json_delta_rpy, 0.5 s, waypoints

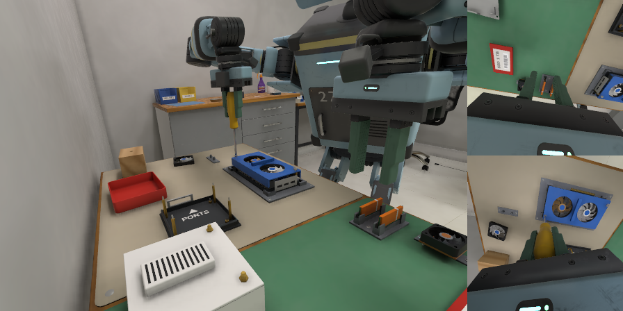R 424 -215 178, -1 0 -100, -7 100 0, 27. L 578 176 146, 0 -1 -100, -35 -94 1, 33. Base. Camera 912 239 274, -69 -65 -32, -67 74 -6

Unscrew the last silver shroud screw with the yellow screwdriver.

{"right": {"position": {"x": 0.0, "y": -0.4, "z": 2.5}, "rotation": {"roll": 0.0, "pitch": 0.0, "yaw": 6.7}, "grip": 0.00}, "left": {"position": {"x": 0.2, "y": 0.0, "z": 0.0}}, "base": {"forward": -0.1, "left": 0.0, "turn_left": 0.0}}
